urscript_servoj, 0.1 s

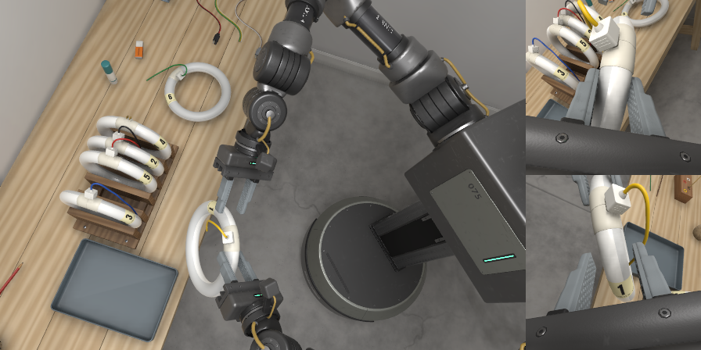R joints 133 60 -122 118 -34 5 -108, 575 -260 348, 58 55 -60, 81 -30 51, 40. L joints 93 3 -77 61 -46 27 -146, 619 -170 326, -3 -89 -45, -81 29 -51, 30. Torso joints 753. Camera 671 -91 1141, -22 -24 -95, -89 46 9
servoj([2.3158, 1.0559, -2.1218, 2.0590, -0.5952, 0.0938, -1.8767]) # right
rq_move(163) # right
servoj([1.6148, 0.0502, -1.3353, 1.0649, -0.8076, 0.4712, -2.5406]) # left
rq_move(186) # left
set_torso([0.753])

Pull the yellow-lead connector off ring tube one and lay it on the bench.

servoj([2.3563, 1.0395, -2.1167, 2.0693, -0.5687, 0.0396, -1.7074]) # right
servoj([1.5863, 0.0594, -1.3050, 1.0740, -0.8153, 0.4279, -2.4628]) # left
rq_move(254) # left
